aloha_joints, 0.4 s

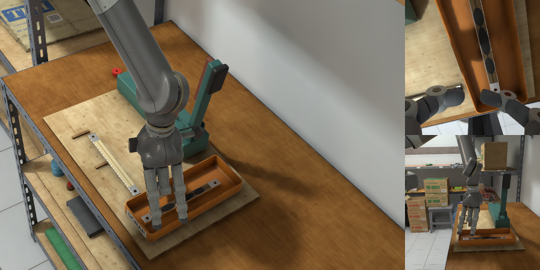R joints 8 55 -51 118 55 50 22, 353 -356 86, 0 0 -100, -76 -65 0, 20, tips 0 -23 158, 30 118 163, 0 20 160, -30 122 159. Torso joints 873. Base. Camera -392 -663 1086, 67 19 -72, 38 -92 11
[0.138, 0.961, -0.882, 2.066, 0.956, 0.875, 0.392, 0.13, 0.000, -0.023, 0.158, 0.030, 0.118, 0.163, 0.000, 0.020, 0.160, -0.030, 0.122, 0.159, 0.873, 0.000, 0.000, 0.000]

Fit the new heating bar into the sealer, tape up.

[-0.144, 1.020, -1.004, 2.192, 1.072, 1.005, 1.101, 0.14, 0.000, -0.023, 0.158, 0.030, 0.125, 0.157, 0.000, 0.021, 0.160, -0.030, 0.124, 0.158, 0.872, 0.000, 0.000, -0.001]
